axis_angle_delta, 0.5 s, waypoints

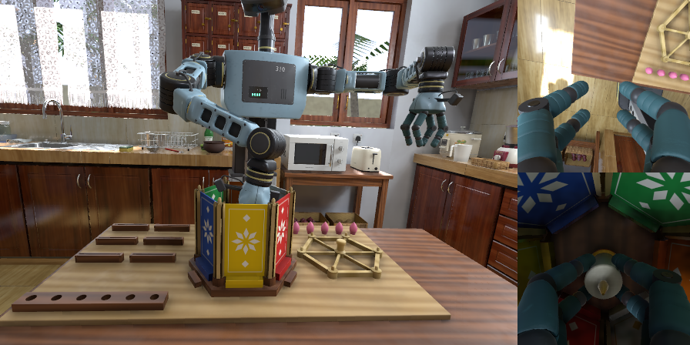R 524 -153 81, -3 -18 -98, -98 17 0, 16, tips 19 -16 130, 19 16 130, -19 16 130, -19 -16 130. L 445 373 303, 0 0 -100, 0 -100 0, 32, tips 19 24 131, 19 -24 131, -19 -24 131, -19 24 131. Base. Camera 1060 -259 347, -95 24 -20, 23 97 4

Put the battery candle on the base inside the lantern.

right position: -0.1 -0.1 -0.3; rotation: 0.05 -0.95 0.31 0.1; gripper: 2.1; thumb: 0.0 -0.4 0.0; index: 0.0 0.4 0.0; middle: 0.0 0.3 0.0; ring: 0.0 -0.3 0.0
left gripper: 3.2; thumb: 0.0 0.0 0.0; index: 0.0 -0.1 0.0; middle: 0.0 -0.1 0.0; ring: 0.0 0.0 0.0
base: 0.0 0.0 0.0
